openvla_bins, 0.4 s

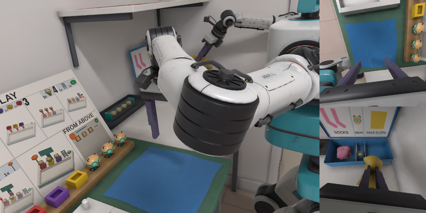R 210 -252 1306, -41 60 69, 64 -36 68, 17. L 34 81 665, 12 88 46, -89 -11 44, 90. Base. Camera 459, -8 -91 -40

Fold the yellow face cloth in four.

122 167 67 123 132 123 18 128 128 128 128 128 128 179 128 128 128
